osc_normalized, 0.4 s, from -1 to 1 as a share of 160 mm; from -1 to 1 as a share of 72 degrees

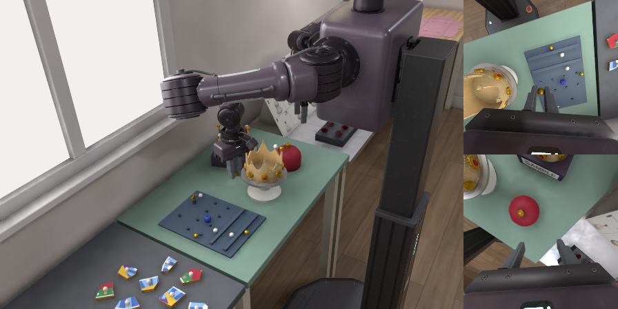R 351 -265 181, 0 0 -100, 71 -71 0, 66. L 360 169 178, 0 0 -100, 35 93 0, 14. Base. Camera -296 1084 966, 49 -68 -54, -83 -56 -5

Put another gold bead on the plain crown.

[0.000, -0.003, -0.001, 0.000, 0.000, 0.000, -0.19, 0.077, -0.686, 0.172, 0.004, -0.001, -0.196, 0.80, 0.000, 0.000, 0.000]
